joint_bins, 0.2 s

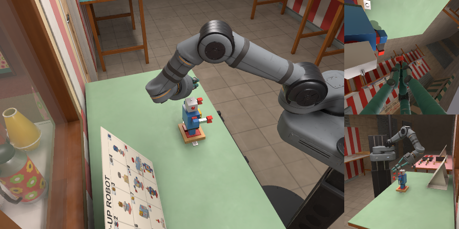R joints -62 26 58 89 -82 92 113, 531 138 217, 20 -84 -50, 95 29 -12, 8. Torso joints 835. Base. Camera -5 807 881, 50 -50 -71, -72 -69 -3

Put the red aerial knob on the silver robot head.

120 114 130 137 106 153 103 0 128 128 128 128
